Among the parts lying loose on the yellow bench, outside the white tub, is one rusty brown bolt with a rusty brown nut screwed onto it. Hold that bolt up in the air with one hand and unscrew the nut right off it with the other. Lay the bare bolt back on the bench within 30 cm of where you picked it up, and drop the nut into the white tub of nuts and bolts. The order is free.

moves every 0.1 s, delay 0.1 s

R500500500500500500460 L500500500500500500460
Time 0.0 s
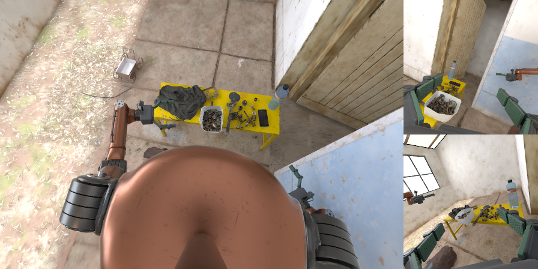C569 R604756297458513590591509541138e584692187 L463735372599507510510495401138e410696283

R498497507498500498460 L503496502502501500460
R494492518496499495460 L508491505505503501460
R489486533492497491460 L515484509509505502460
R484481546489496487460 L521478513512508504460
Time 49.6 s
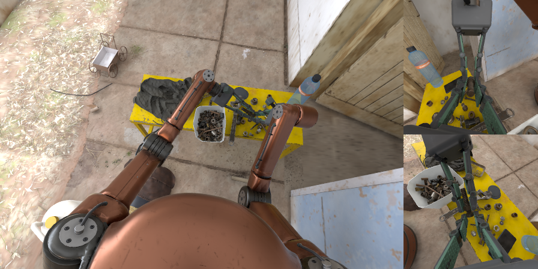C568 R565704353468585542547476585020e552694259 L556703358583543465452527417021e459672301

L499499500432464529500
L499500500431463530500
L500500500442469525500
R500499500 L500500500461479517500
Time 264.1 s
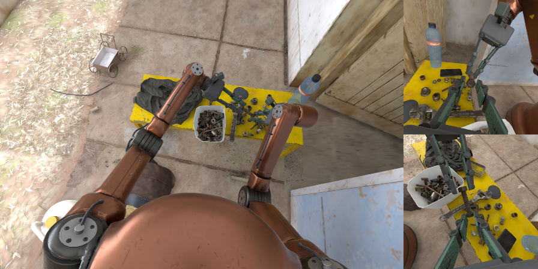C568 R565704353468585542547476585020e552694259 L545698363583543466454522414031e449670305

L500499500569536471500
L500500499568536471500
L500499499568536471500
L500499499568536471500
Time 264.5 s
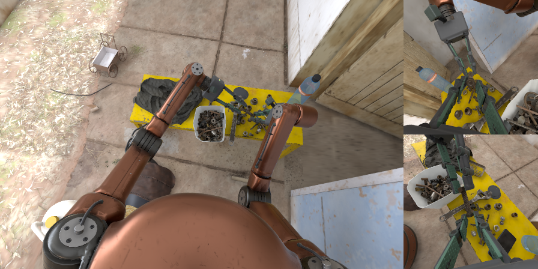C568 R565704353468585542547476585020e552694259 L545698363583543466447581474031e449670305

L500499500569536471500
L500499500569536471500
L500500500569536471500
L500500500569536471500
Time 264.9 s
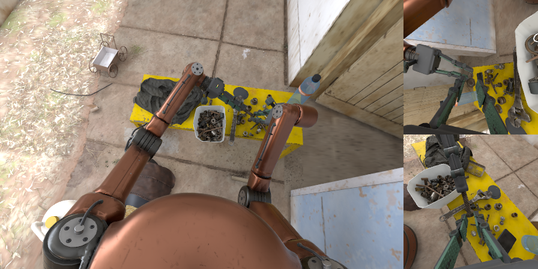C568 R565704353468585542547476585020e552694259 L545698363583543466479582552031e449669306

L500500500569536471500
L500499500569536471500
L500499499569536471500
L500499499569536471500
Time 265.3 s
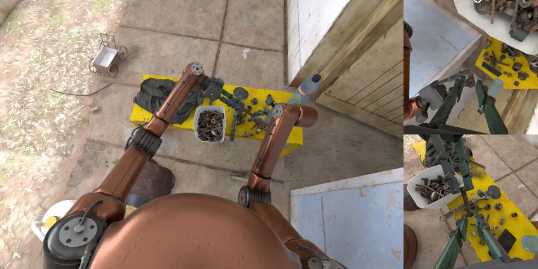C568 R565704353468585542547476585020e552694259 L545698363583543466526525593031e448669306

L500500499568536471500
L500500500568536471500
L500500500568536471500
L500499500569536470500
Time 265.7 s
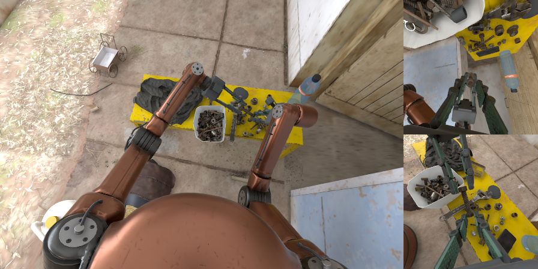C568 R565704353468585542547476585020e552694259 L545698363583543465554450568031e448669306

L500499500558530475500
L500499500539520483500
hold
hold
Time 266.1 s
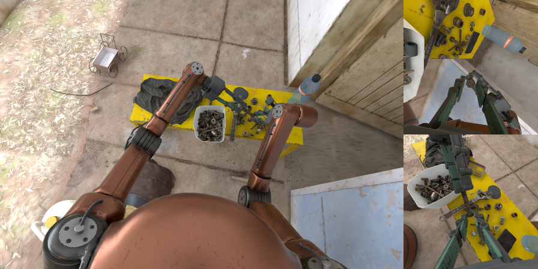C568 R565704353468585542547476585020e552694259 L545698363583543465549413510031e448669306

hold
hold
hold
L500500499500500500486
hold
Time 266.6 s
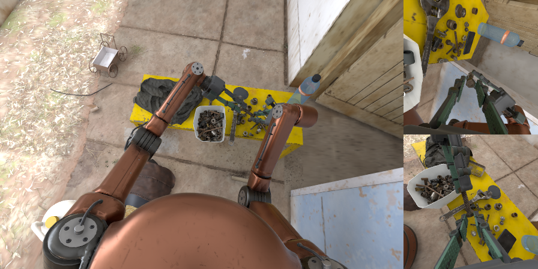C568 R565704353468585542547476585020e552694259 L545698363583543465548413506031e448669306

hold
hold
hold
hold
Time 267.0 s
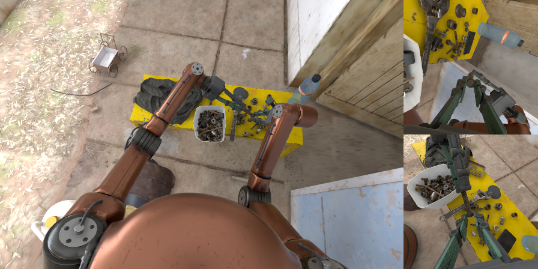C568 R565704353468585542547476585020e552694259 L545698363583543466548412506021e448669306

L500499500489494505500
L500499500470484513500e497499502
L500499500451474521500
L500499500439468526500
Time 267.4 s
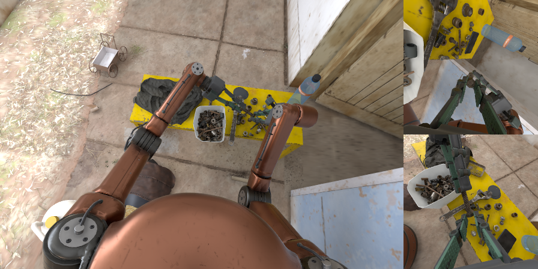C568 R565704353468585542547476585020e552694259 L545698363583543465554422531021e448669306

L499499500434465528500
L499499500432465529500
L500499500432464529500
L500499500432464529500
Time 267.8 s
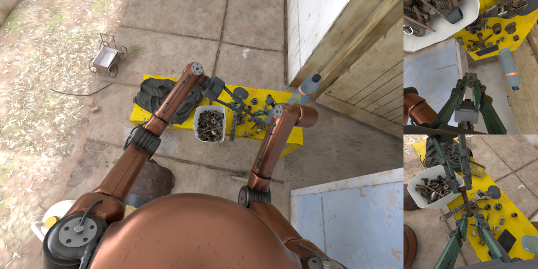C568 R565704353468585542547476585020e552694259 L545698363583543465546481587021e448669306

L500499500432464529500
L500499500431464529500
L500500500431464529500
L500500500431464529500
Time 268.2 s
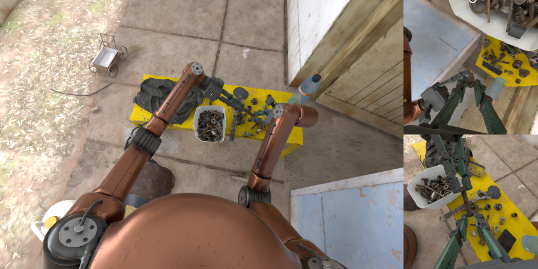C568 R565704353468585542547476585020e552694259 L545698363583543465506556583021e448669306

L500499500432464529500
L500499500432463529500
L500499500432463529500e497502499
L500499500431463529500
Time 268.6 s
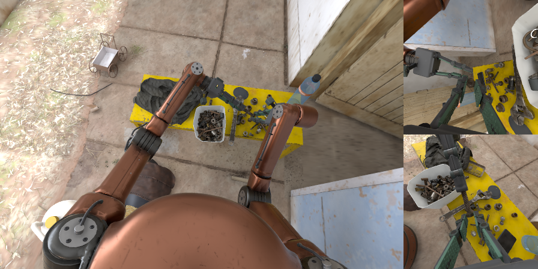C568 R565704353468585542548476585020e552694259 L545697363583543466462590520021e449670306

L500500500431464529500
L499500500431464529500
L500500500431464529500
L500499500432464529500
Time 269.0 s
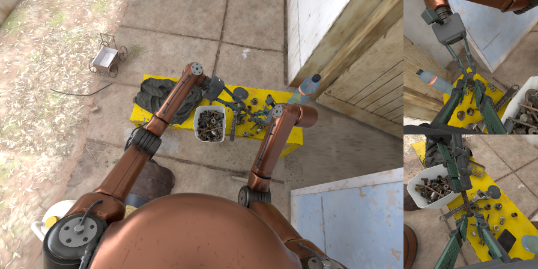C568 R565704353468585542547476585020e552694259 L545698363583543466445560442021e448669306

L500499500432464529500
L500499500432464529500
L500499500431464529500
L500500500431463529500
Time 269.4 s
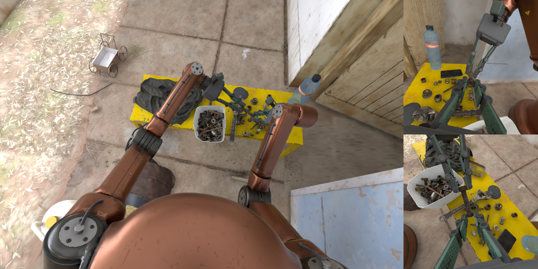C568 R565704353468585542547476585020e552694259 L545698363583543465467488406021e449670306

L500500500442469525500
L500500500461479517500
hold
hold
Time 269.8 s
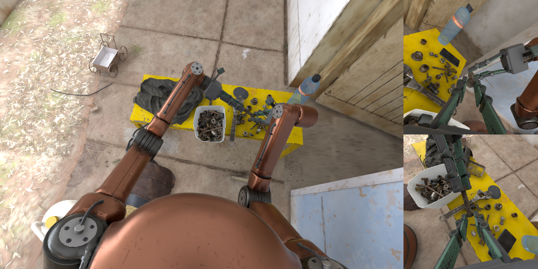C568 R565704353468585542547476585020e552694259 L545698363583543465499439421021e450670305

hold
hold
hold
L500500500501500500510
hold
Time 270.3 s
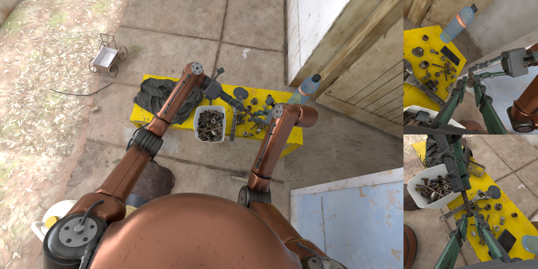C568 R565704353468585542547476585020e552694259 L545698363583543465500437422021e450670305

hold
hold
L499499500511505495500
L499499500530515487500
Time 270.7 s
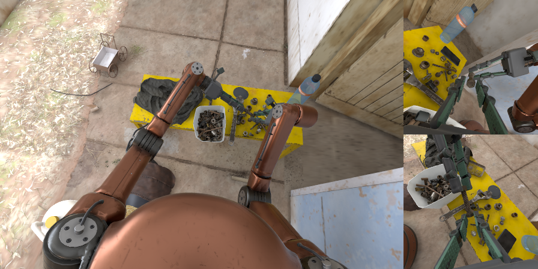C568 R565704353468585542547476585020e552694259 L545698363583544466500438422031e450670305

L500499500549525479500
L500499499561532474500
L500499499566535472500
L500499500568535471500
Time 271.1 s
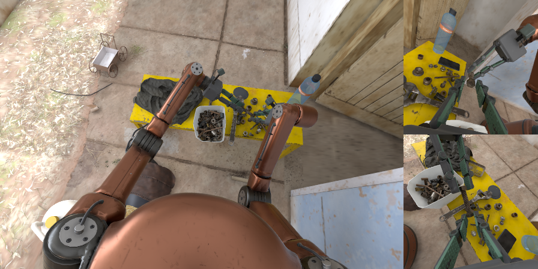C568 R565704353468585542547476585020e552694259 L545698363583543466470483406031e449670305

L500499500569535471500
L500500500569535471500
L500500499569536471500
L500500499569536471500
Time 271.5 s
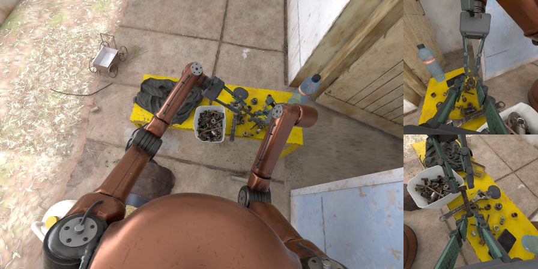C568 R565704353468585542547476585020e552694259 L545698363584543466446557438031e449670305

L500499499569536471500
L500499500569536471500
L500499500569536471500
L500500500569536471500
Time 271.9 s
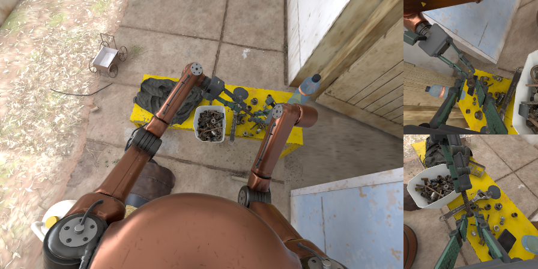C568 R565704353468585542547476585020e552694259 L545698363584543466460590515031e448670306

L500500500569536471500
L500500499569536471500
L500499500569535471500
L500499499569535471500
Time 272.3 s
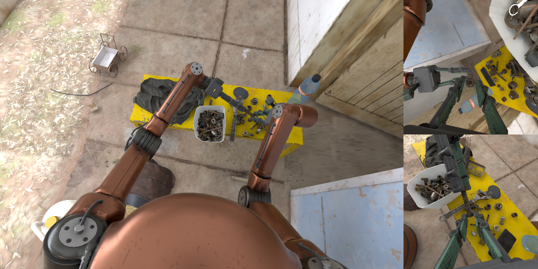C568 R565704353468585542547476585020e552694259 L545698363584543466503559581031e448669306

L500499500569535471500
L500500500569536471500
L500500500569536471500
L500499500569536471500
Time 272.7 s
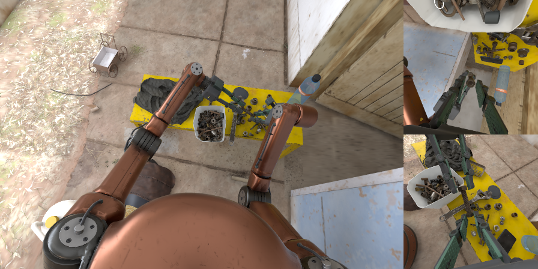C568 R565704353468585542547476585020e552694259 L545698363584543466544486589031e448669306

L500499499569536471500
L500499499569535471500e495499502
L500499499558530476500
L500500500538520484500
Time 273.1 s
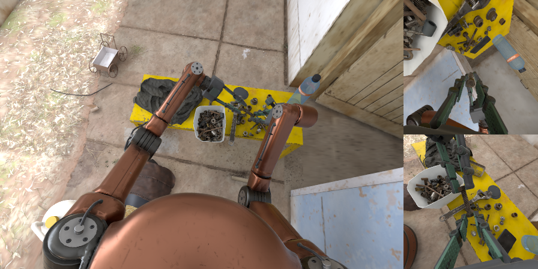C568 R565704353468585542547476585020e552694259 L545698363583543465554423533031e448669306

L499499500519510492500
hold
hold
L500500500
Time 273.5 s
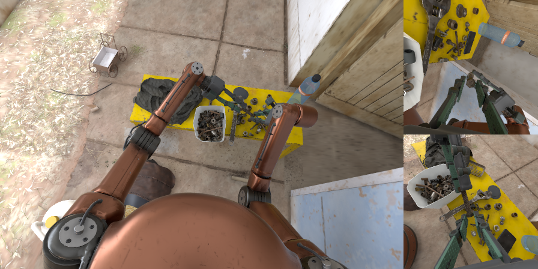C568 R565704353468585542547476585020e552694259 L545698363583543465548413506031e447668307

hold
hold
L500499500500500500486
hold
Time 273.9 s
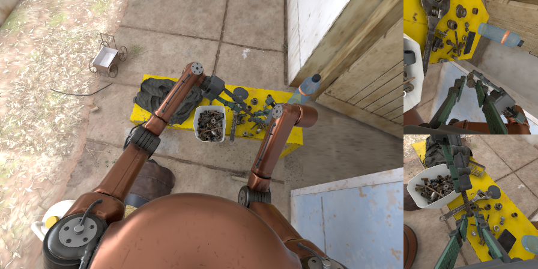C568 R565704353468585542547476585020e552694259 L545698363583543465548413506031e447668307

hold
hold
hold
hold
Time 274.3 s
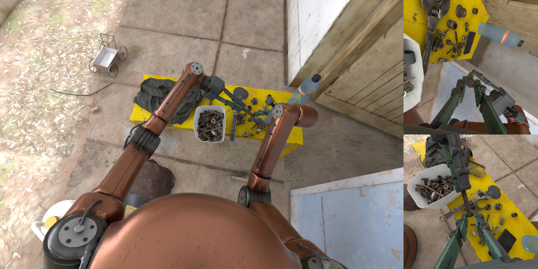C568 R565704353468585542547476585020e552694259 L545698363583543465548413506021e447668307

L500499500490494504500
L500499500470484513500
L500499500451474521500
L500499500439468526500
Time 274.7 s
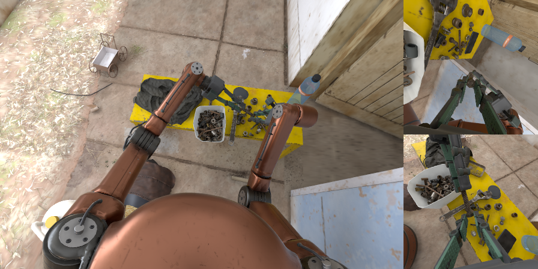C568 R565704353468585542547476585020e552694259 L545698363583543465554422531021e447668307

L500500500434465528500
L500500500432464529500
L500500500432464529500
L500499500431464529500
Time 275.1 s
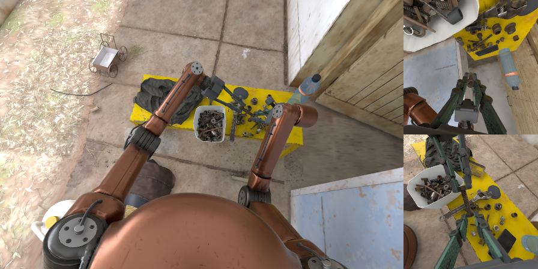C568 R565704353468585542547476585020e552694259 L545698363583543465546482587021e448669307

L500499500432464529500
L500499500431464529500
L500499500432464529500
L500499500431464529500
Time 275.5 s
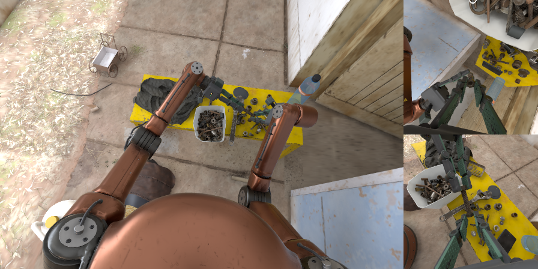C568 R565704353468585542548476585020e552694259 L545698363583543465506556583021e448669306

L500499500432464529500
L500499500432463529500
L500500500432463529500e497503499
L500500500431463529500
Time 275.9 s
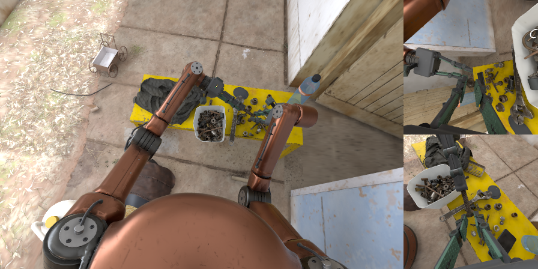C568 R565704353468585542548476585020e552694259 L545697363583543466462590520021e448669306

L500500500431464529500
L500499500431464529500
L500499500431464529500
L500499500432464529500
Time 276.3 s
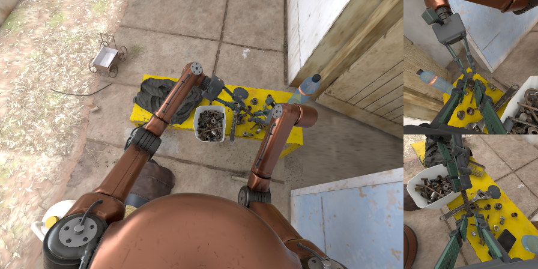C568 R565704353469585542548476585020e552694259 L545697363583543466445560442021e448669306

L500499500432464529500
L500500500432464529500
L500500500431463529500
L500500500431463529500
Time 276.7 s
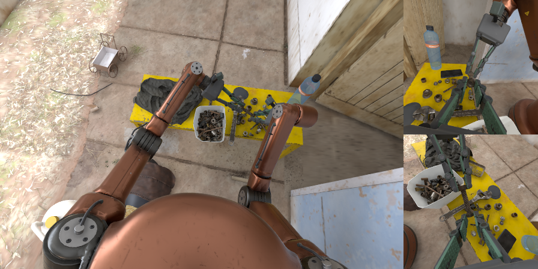C568 R565704353468585542547476585020e552694259 L545697363583543465467488406021e449669306

L500500500442469525500
L500500500462479517500
hold
L500499500493496503500
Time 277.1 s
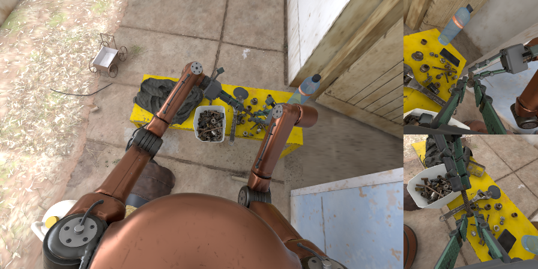C568 R565704353468585542547476585020e552694259 L545697363583543466499439421021e450670305

hold
hold
hold
L500500500500500500510
hold
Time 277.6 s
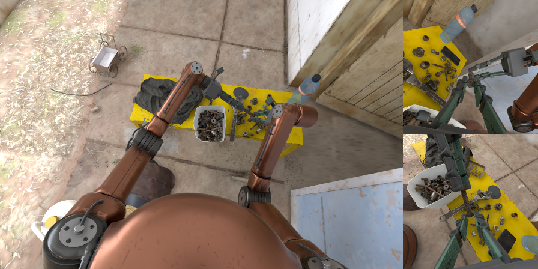C568 R565704353468585542547476585020e552694259 L545697363583543465500437422021e450670305

hold
hold
L500499499511505496500
L500499499530515487500
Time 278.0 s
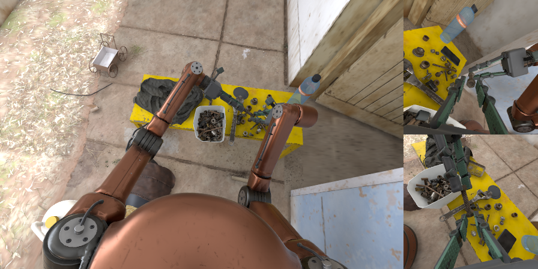C568 R565704353468585542547476585020e552694259 L545697363583543465500437422031e450670305

L500499499550525479500
L499500500562532474500
L500500500567535472500
L500499500568535471500
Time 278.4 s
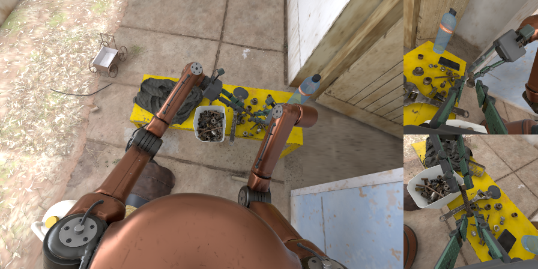C568 R565704353468585542547476585020e552694259 L544697363583543466471483406031e449670305

L500499500568536471500
L500499500569536471500
L500500499569536471500
L500499499569536471500
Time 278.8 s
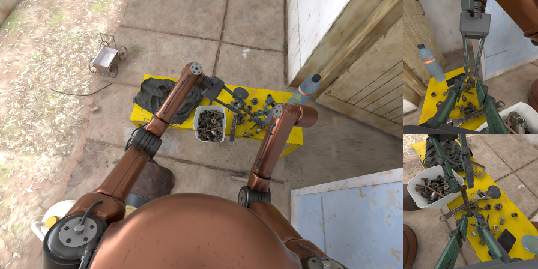C568 R565704353468585542547476585020e552694259 L544697363583543466445557438031e449670306

L500499499569536471500
L500499500569536471500
L500500500569536471500
L500500500568536471500
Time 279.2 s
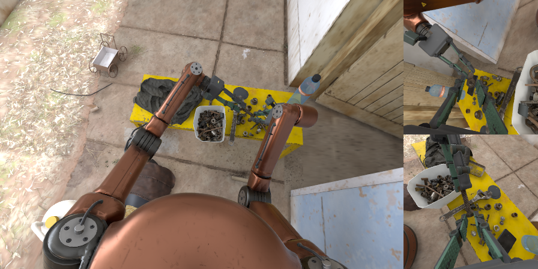C568 R565704353468585542547476585020e552694259 L544697363584543466459590515031e448670306

L500500499568536471500
L500499499569536471500
L500499500569536471500
L500499500569535471500
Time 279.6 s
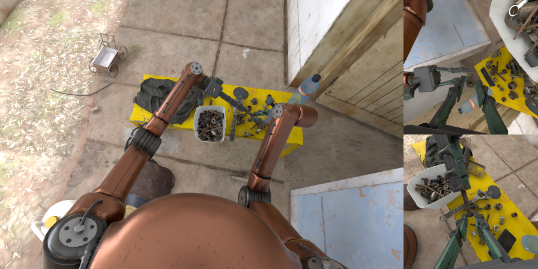C568 R565704353468585542547476585020e552694259 L545697363583543465503559580031e448669306

L500500500569535471500
L500500500569536471500
L500500500569536471500
L500499500569536471500
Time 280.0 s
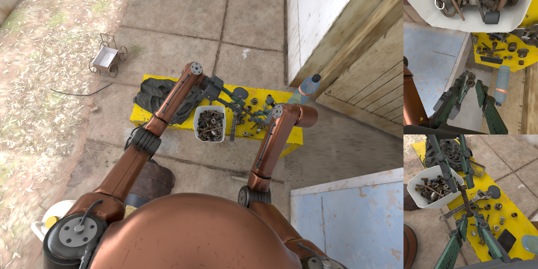C568 R565704353468585542547476585020e552694259 L545697363583543466544486589031e448669306

L500499499569536471500
L499499499569536471500
L499499499558530476500
L500500500538520484500
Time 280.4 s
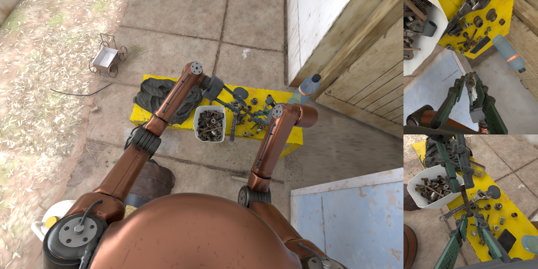C568 R565704353468585542547476585020e552694259 L545697363583544466554423533031e448669306

L500500500519510492500
hold
L500499500502501499500
hold
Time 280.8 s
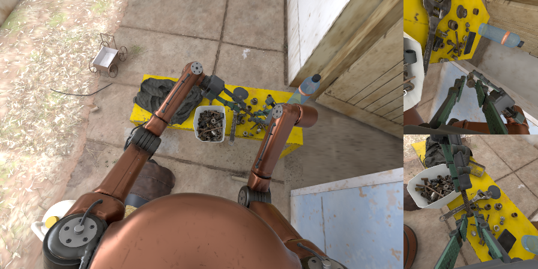C568 R565704353468585542547476585020e552694259 L544698363583544465548413506031e448669306

hold
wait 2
L500500499500500500486
hold
hold
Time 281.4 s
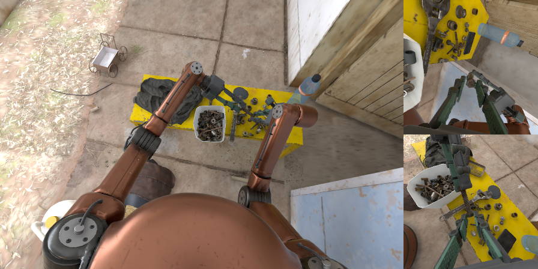C568 R565704353468585542547476585020e552694259 L545697363583544466548413506030e448669306

hold
hold
hold
L500499500497498501500
